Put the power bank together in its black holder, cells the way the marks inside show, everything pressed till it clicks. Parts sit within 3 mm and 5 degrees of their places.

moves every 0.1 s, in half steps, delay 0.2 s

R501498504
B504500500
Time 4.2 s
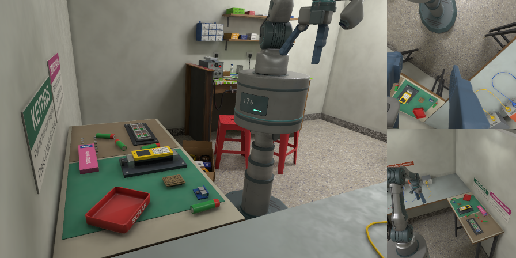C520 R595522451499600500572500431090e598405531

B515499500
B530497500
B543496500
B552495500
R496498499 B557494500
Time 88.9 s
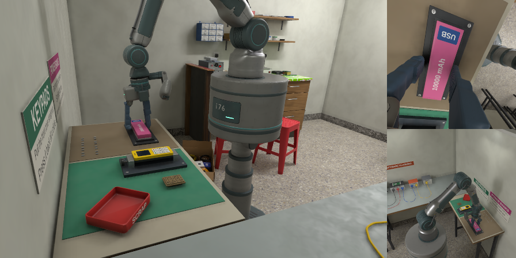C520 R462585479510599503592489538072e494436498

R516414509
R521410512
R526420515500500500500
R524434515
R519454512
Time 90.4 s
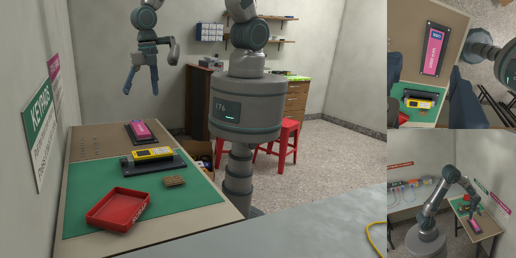C520 R469557483510599503592489538090e513416508

hold
hold
hold
hold
hold
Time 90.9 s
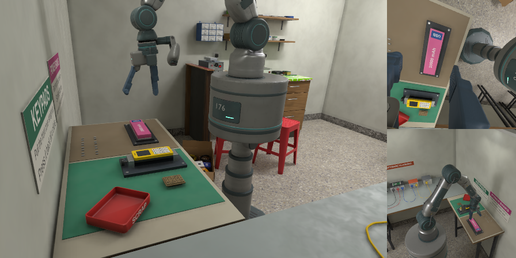C520 R469557483510599503592489538090e513416508

done
